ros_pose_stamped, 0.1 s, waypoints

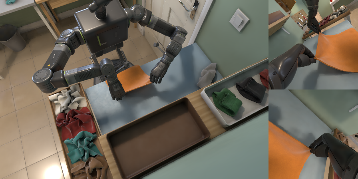R 472 -90 119, -8 0 -100, 100 1 -8, 0, tips 15 45 124, 25 55 127, 2 47 126, -13 47 122, -28 49 109. L 471 129 119, 10 -24 -97, -40 88 -26, 0, tips 14 -47 124, 16 -59 127, 4 -49 124, -12 -47 121, -28 -49 109. Base. Camera 845 -160 1043, -37 15 -92, 45 89 -3
right_pose: {position: {x: 0.4719, y: -0.0905, z: 0.1190}, orientation: {x: -0.705, y: -0.708, z: 0.030, w: 0.029}}
right_gripper: {position: 0.0000}
right_thumb: {thumb_x: 0.0146, thumb_y: 0.0454, thumb_z: 0.1243}
right_index: {index_x: 0.0248, index_y: 0.0546, index_z: 0.1270}
right_middle: {middle_x: 0.0022, middle_y: 0.0474, middle_z: 0.1257}
right_ring: {ring_x: -0.0126, ring_y: 0.0472, ring_z: 0.1219}
right_little: {little_x: -0.0278, little_y: 0.0487, little_z: 0.1091}
left_pose: {position: {x: 0.4706, y: 0.1288, z: 0.1194}, orientation: {x: -0.209, y: 0.969, z: -0.128, w: 0.026}}
left_gripper: {position: 0.0000}
left_thumb: {thumb_x: 0.0141, thumb_y: -0.0473, thumb_z: 0.1244}
left_index: {index_x: 0.0164, index_y: -0.0591, index_z: 0.1266}
left_middle: {middle_x: 0.0039, middle_y: -0.0487, middle_z: 0.1244}
left_ring: {ring_x: -0.0123, ring_y: -0.0471, ring_z: 0.1211}
left_little: {little_x: -0.0280, little_y: -0.0489, little_z: 0.1095}
base: {forward: 0.0000, left: 0.0000, turn_left: 0.000}

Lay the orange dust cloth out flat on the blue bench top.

right_pose: {position: {x: 0.5032, y: -0.0950, z: 0.0990}, orientation: {x: -0.707, y: -0.706, z: 0.030, w: 0.030}}
right_thumb: {thumb_x: 0.0186, thumb_y: 0.0734, thumb_z: 0.1102}
right_index: {index_x: 0.0187, index_y: 0.0329, index_z: 0.1177}
right_middle: {middle_x: 0.0048, middle_y: 0.0390, middle_z: 0.1209}
right_ring: {ring_x: -0.0126, ring_y: 0.0478, ring_z: 0.1219}
left_pose: {position: {x: 0.5019, y: 0.1243, z: 0.0994}, orientation: {x: -0.203, y: 0.970, z: -0.129, w: 0.028}}
left_thumb: {thumb_x: 0.0189, thumb_y: -0.0781, thumb_z: 0.1092}
left_index: {index_x: 0.0192, index_y: -0.0380, index_z: 0.1186}
left_middle: {middle_x: 0.0047, middle_y: -0.0425, middle_z: 0.1211}
left_ring: {ring_x: -0.0122, ring_y: -0.0477, ring_z: 0.1220}
left_little: {little_x: -0.0275, little_y: -0.0498, little_z: 0.1095}
base: {forward: -0.0011, left: 0.0000, turn_left: 0.000}
